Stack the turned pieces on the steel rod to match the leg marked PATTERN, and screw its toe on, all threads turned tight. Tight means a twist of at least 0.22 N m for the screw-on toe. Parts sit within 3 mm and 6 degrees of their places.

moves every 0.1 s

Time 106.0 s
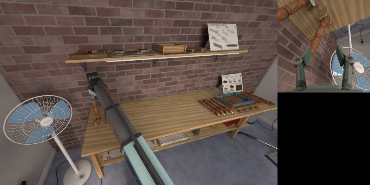C530 R413618430477593530473524407060e440574394

hold
hold
hold
hold
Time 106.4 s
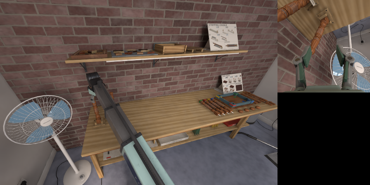C530 R413618430477593530473524407060e440574394

hold
hold
hold
hold
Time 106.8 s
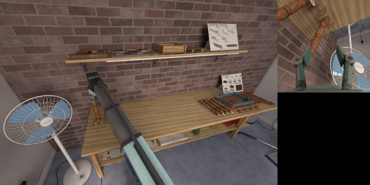C530 R413618430477593530473524407060e440574394

done
